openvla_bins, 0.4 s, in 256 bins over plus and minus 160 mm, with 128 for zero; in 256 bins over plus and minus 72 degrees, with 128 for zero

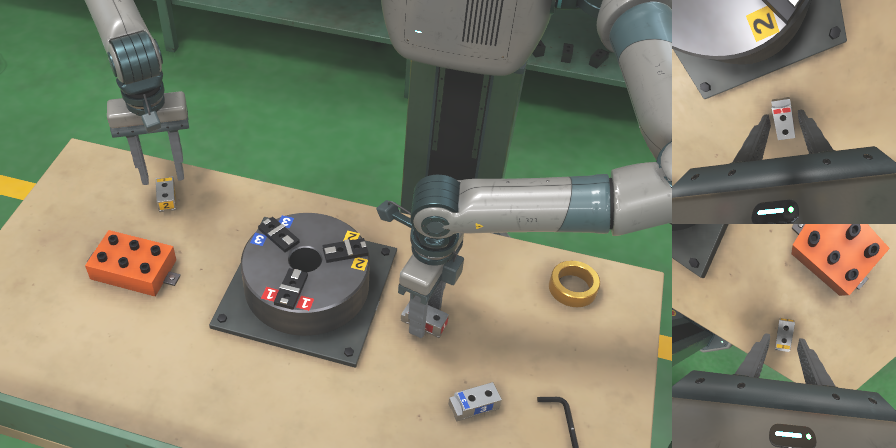R -315 -91 1526, 1 67 75, -99 13 -10, 52. L 145 147 1364, 1 66 75, 50 -65 57, 52. Base. Camera 1137, -1 -67 -75

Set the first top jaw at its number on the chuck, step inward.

128 128 128 128 128 128 103 128 128 128 128 127 128 24 128 128 128
